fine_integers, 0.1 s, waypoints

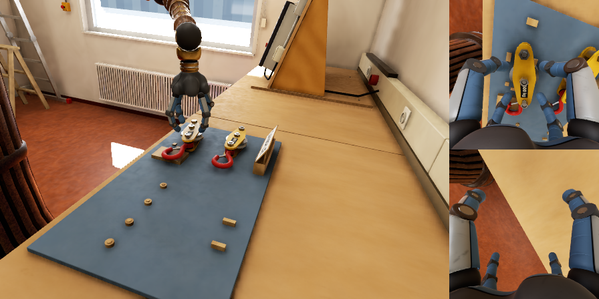R 352 -669 1253, 1 -1 -100, 17 -99 1, 195, tips 0 -110 179, 109 0 179, 0 109 179, -109 0 179. L 553 265 1041, 7 -3 -100, 63 77 2, 92, tips 0 56 179, 56 0 179, 0 -56 179, -56 0 179. Base. Camera 771 -603 1416, -9 88 -47, 99 15 8
35242,-66950,125253,31229,2703,123,19540,0,-10960,17892,10940,2,17898,0,10941,17898,-10938,2,17899,55318,26452,104071,10314,28906,-32,9238,0,5597,17882,5554,44,17870,6,-5601,17874,-5575,6,17896,0,0,0

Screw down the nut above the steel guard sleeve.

35331,-66935,125233,31226,2703,135,19540,0,-10955,17894,10935,2,17900,0,10935,17900,-10935,2,17900,55435,26476,102600,10301,28856,-8,9303,0,5529,17915,5565,44,17864,17,-5563,17866,-5585,6,17890,-5,51,1
